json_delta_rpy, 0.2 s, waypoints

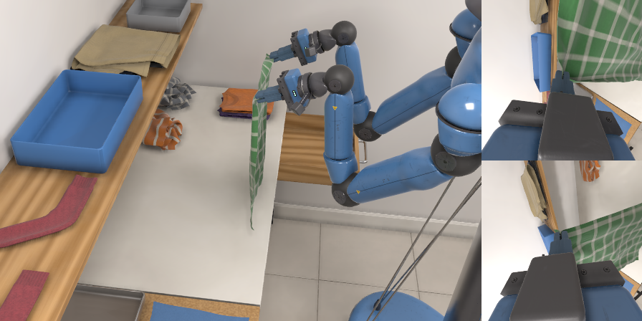R 629 -208 1229, 89 15 -44, -43 -7 -90, 2. L 581 72 1257, 90 -3 -44, -44 2 -90, 2. Base. Camera 197 1359 2083, 26 -75 -62, -94 -34 2

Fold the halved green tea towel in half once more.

{"right": {"position": {"x": 1.9, "y": 0.0, "z": -1.0}, "rotation": {"roll": 0.0, "pitch": 0.1, "yaw": 0.1}, "grip": 0.00}, "left": {"position": {"x": 2.2, "y": 0.1, "z": -1.1}, "rotation": {"roll": 0.0, "pitch": 0.1, "yaw": 0.1}, "grip": 0.00}, "base": {"forward": -8.5, "left": -6.8, "turn_left": 2.3}}
